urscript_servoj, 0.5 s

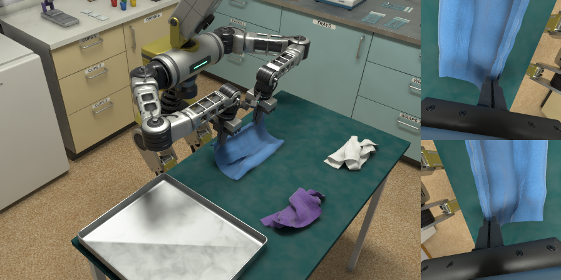R joints 89 40 -86 126 99 -93 -3, 306 -112 84, -13 0 -99, 99 -2 -13, 2. L joints 88 34 -87 120 97 -93 -4, 321 86 75, -13 0 -99, -99 1 13, 2. Torso joints 366. Base. Camera 1016 -1039 1003, -50 61 -62, 77 64 1
servoj([1.5537, 0.6985, -1.5089, 2.1910, 1.7211, -1.6258, -0.0504]) # right
rq_move(250) # right
servoj([1.5371, 0.5925, -1.5260, 2.0992, 1.6850, -1.6168, -0.0722]) # left
rq_move(250) # left
set_torso([0.366])
set_base([0.000, 0.000, 0.0000])

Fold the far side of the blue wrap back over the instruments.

servoj([1.5769, 0.6673, -1.4820, 2.0587, 1.7943, -1.6841, -0.1444]) # right
rq_move(248) # right
servoj([1.5557, 0.5677, -1.4975, 1.9747, 1.7580, -1.6683, -0.1617]) # left
rq_move(248) # left
set_base([0.000, 0.000, 0.0003])
